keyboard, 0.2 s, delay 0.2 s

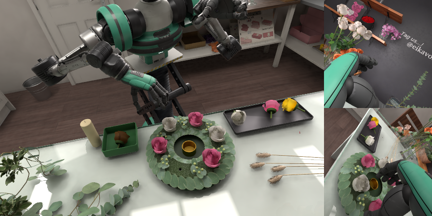R -91 412 493, 7 98 -19, 100 -7 1, 72, tips 15 4 124, 21 90 125, 4 90 125, -13 91 122, -28 91 109. L 132 173 568, -41 9 -91, -83 37 41, 96, tips 15 12 123, 21 -106 124, 4 -106 125, -13 -107 122, -28 -104 102. Camera 1428, -8 66 75, 99 13 0

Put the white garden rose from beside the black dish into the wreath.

R> d20 r2 w1 i3 z2
